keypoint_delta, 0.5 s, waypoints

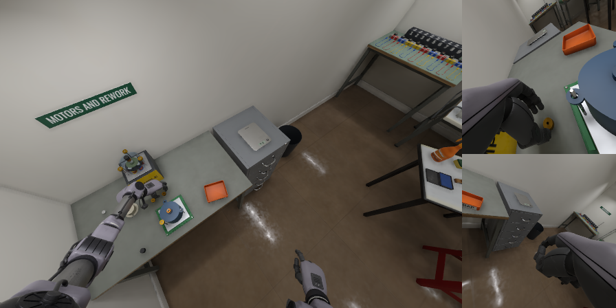R 260 772 -77, 0 100 0, 31 0 95, 0, tips 32 78 94, 26 110 121, 5 41 64, -11 37 59, -27 36 54. L -418 966 288, -1 100 0, -60 -1 -80, 36, tips 15 -20 125, 23 -71 125, 5 -72 125, -11 -40 66, -27 -38 59. Base. Camera 1019, 0 87 50, 100 0 0

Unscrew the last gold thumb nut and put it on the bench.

R500500500t500500500i500500500m500499500r500500500l500500500 L507440479483500547519500452t500497500i500500500m500500500r500500500l500500500 B500500500
